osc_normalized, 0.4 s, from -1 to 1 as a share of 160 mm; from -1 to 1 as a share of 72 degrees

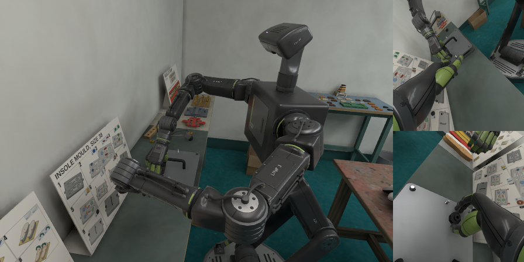R 463 -75 62, 1 -1 -100, 43 91 0, 38, tips 15 21 125, 24 74 126, 7 73 125, -10 40 66, -21 39 60. L 484 190 138, 0 0 -100, 24 97 0, 0, tips 64 -96 80, 23 -80 105, 5 -84 111, -13 -78 105, -32 -68 91. Base. Camera 417 799 699, -10 -89 -44, -99 9 5

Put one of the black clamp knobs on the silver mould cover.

[-0.003, 0.001, -0.061, 0.004, 0.006, 0.000, 0.68, 0.002, 0.030, 0.001, 0.000, -0.055, 0.000, 0.000, -0.047, 0.000, 0.000, 0.000, 0.000, 0.000, 0.000, 0.000, -0.002, 0.000, 0.001, 0.000, 0.000, 0.000, 1.00, 0.000, 0.000, 0.000, 0.000, 0.000, 0.000, 0.000, 0.000, 0.000, 0.000, 0.000, 0.000, 0.000, 0.000, 0.000, 0.000, 0.000, 0.000]
